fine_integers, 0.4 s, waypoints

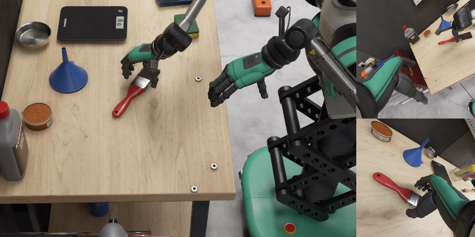R 615 30 41, 1 -1 -100, 88 -48 1, 72, tips 15 4 124, 21 90 126, 4 90 125, -13 91 122, -28 93 108. L 384 320 284, 0 0 -100, -100 0 0, 96, tips 15 12 123, 21 -106 124, 4 -106 125, -13 -107 122, -28 -104 102. Camera 582 1242 1271, -4 -65 -76, -100 4 3
61540,3033,4131,26943,15990,37,7171,1486,353,12421,2095,9023,12558,414,9025,12515,-1260,9098,12167,-2765,9271,10793,38392,32038,28361,22219,-22197,-2,9600,1503,1198,12309,2110,-10565,12424,402,-10619,12530,-1255,-10691,12154,-2816,-10437,10222

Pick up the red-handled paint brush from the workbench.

61866,2525,3930,26912,16022,39,7189,1469,356,12417,2103,9061,12495,418,9043,12517,-1239,9157,12166,-2826,9260,10789,38362,32091,28359,22224,-22200,-3,9600,1503,1198,12309,2110,-10565,12424,402,-10619,12530,-1255,-10691,12154,-2816,-10437,10222
